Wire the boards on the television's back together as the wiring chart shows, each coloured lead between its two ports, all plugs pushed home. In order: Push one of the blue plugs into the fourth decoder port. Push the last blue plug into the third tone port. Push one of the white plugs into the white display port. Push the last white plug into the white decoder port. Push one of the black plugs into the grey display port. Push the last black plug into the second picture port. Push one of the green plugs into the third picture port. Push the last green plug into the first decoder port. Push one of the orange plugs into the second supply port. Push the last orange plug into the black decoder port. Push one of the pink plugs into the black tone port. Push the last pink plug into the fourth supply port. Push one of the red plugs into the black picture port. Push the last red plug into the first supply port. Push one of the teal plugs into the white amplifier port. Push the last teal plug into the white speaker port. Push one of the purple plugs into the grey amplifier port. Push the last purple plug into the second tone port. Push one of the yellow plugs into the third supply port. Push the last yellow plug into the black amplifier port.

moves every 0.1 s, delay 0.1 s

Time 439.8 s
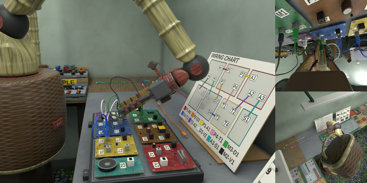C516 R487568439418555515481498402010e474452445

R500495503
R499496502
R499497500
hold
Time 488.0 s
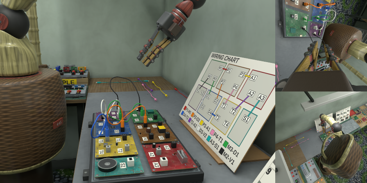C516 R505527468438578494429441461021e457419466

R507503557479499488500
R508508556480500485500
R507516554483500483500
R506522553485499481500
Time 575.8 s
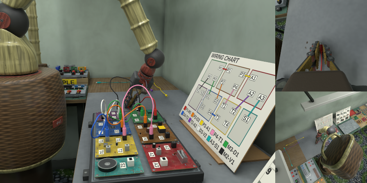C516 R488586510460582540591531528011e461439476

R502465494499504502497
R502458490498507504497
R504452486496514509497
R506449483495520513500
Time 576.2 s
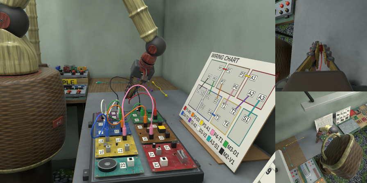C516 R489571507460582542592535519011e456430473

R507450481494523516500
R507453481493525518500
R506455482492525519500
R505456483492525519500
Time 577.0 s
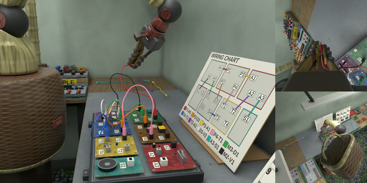C516 R496534490456571555550570449011e447415461

R514482465492524521500
R515488462491523522500
R514494461491523522497
R514498460491522522497
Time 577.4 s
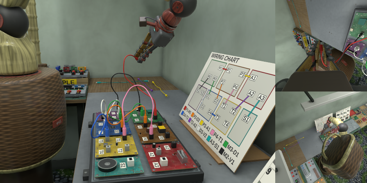C516 R503527475455565562504570429011e451417452

R514500459492521523500
R515500459491521523497
R516500458491521523497
R515500457491520523500
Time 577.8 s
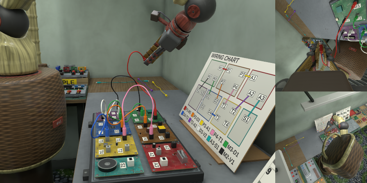C516 R510527457455558568458554427011e458425440

R515504456491519523497
R516510457491518523497
R514524463492518523497
R510539471493516521497
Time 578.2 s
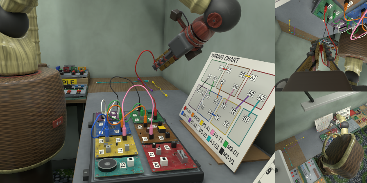C516 R517531438456552573425523438011e465437428

R505552483494513517500
R502557493495509512497
R499555499497505506500
R499548500498502502497
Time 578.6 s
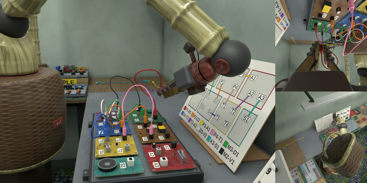C516 R520553431457547577413499451011e472457419

R499536500499500500497
R499525500500500499497
R499513500
hold
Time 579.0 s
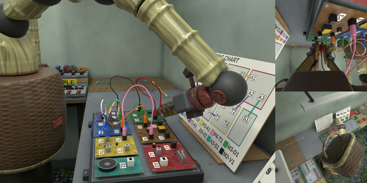C516 R520568431457547577413499452011e475470417

hold
hold
hold
R499499501499500499495
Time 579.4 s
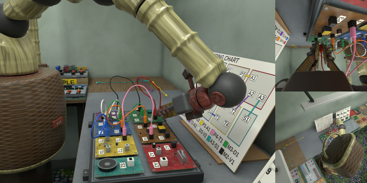C516 R520568431457548577412499452011e475471417

R499501502498500499500
R500503502497500499500
R500504502496500499500
R500504502497501499500
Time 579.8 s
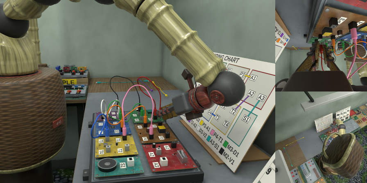C516 R520570431458551575412498452011e475470418

R499503502
R499503501
R499503500
R499504500
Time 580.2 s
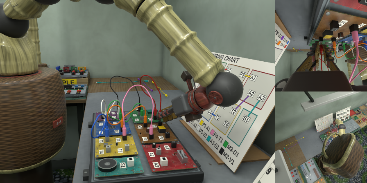C516 R520572432458552574412498452010e475469418

R499504501
R499504501
R499505501
R499506501
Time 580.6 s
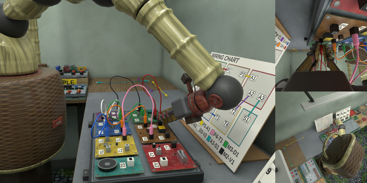C516 R520573432458552575412498452010e476471418

R499508501499500499500
R499508501
hold
hold
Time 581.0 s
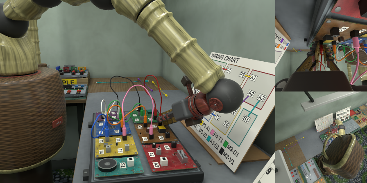C516 R520575431458551575412498452010e476473418

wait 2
R499501501
R499499501499500499511
R499498501
hold
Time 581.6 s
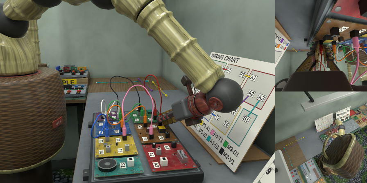C516 R520575431458552575412498452010e476473418

hold
hold
hold
R499497499
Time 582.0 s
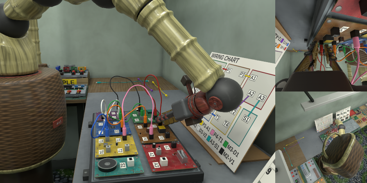C516 R521575432458552575412498452021e476472418

R503490492
R507480485
R509463482
R508449484
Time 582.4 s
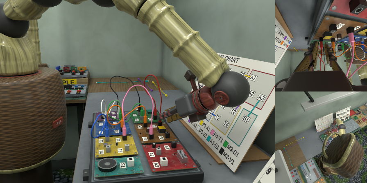C516 R523569427459552575412498452021e475471417

R505434490500498499500
R500428499501495497504
R494430515503490492500
R488441532505485488500
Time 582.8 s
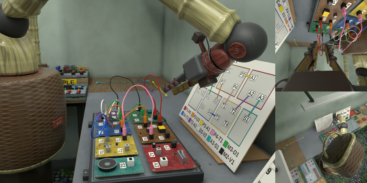C516 R525541424457554573415503448021e472457417

R482462550506481486500
R478483562507479485500
R476495567508478485500
R476498566508477485500
